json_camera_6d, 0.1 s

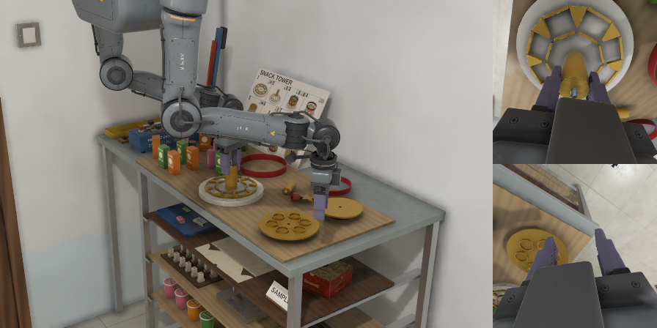R 195 118 1758, -1 92 38, -22 37 -90, 57. L -51 15 2168, -1 93 38, 64 -29 71, 39. Base. Camera 935, 1 -92 -38
{"right": {"position": [0.195, 0.118, 1.758], "rotation": [0.975, 0.091, -0.204, -0.224, 0.370, -0.902], "gripper": 0.057}, "left": {"position": [-0.051, 0.015, 2.168], "rotation": [-0.765, -0.248, 0.595, 0.644, -0.287, 0.709], "gripper": 0.039}, "base": [0.000, 0.000, 0.000]}

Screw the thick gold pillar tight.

{"right": {"position": [0.194, 0.118, 1.758], "rotation": [0.975, 0.091, -0.204, -0.224, 0.370, -0.902], "gripper": 0.057}, "left": {"position": [-0.052, 0.015, 2.167], "rotation": [-0.356, -0.356, 0.864, 0.934, -0.129, 0.332], "gripper": 0.034}, "base": [0.000, 0.000, 0.000]}
